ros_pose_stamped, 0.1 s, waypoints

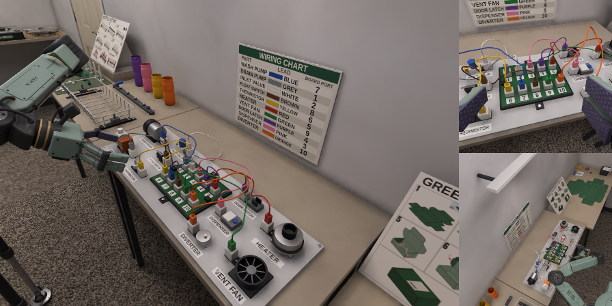R 514 -419 1070, 84 -20 -50, -23 -97 -1, 111. Base. Camera 347 -1008 1450, 56 61 -57, 75 -66 3
pose: {position: {x: 0.5137, y: -0.4187, z: 1.0705}, orientation: {x: 0.860, y: -0.103, z: 0.496, w: 0.056}}
gripper: {position: 0.1106}
base: {forward: 0.0000, left: 0.0000, turn_left: 0.000}

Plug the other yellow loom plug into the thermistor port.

pose: {position: {x: 0.5061, y: -0.4438, z: 1.0755}, orientation: {x: 0.855, y: -0.128, z: 0.497, w: 0.073}}
gripper: {position: 0.1195}
base: {forward: 0.0004, left: -0.0001, turn_left: 0.000}
